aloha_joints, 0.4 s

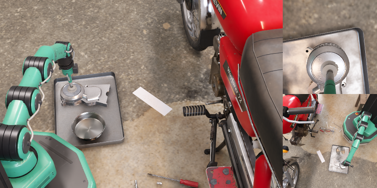R joints -30 86 -4 43 0 51 81, 592 306 48, 6 3 -100, 77 63 6, 40. Torso joints 38. Camera -318 -809 1577, 53 41 -75, 59 -80 -2
[-0.522, 1.505, -0.071, 0.758, 0.001, 0.882, 1.410, 1.00, 0.038]

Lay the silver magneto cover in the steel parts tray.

[-0.520, 1.145, 0.038, 1.130, 0.007, 0.673, 1.405, 1.00, 0.038]
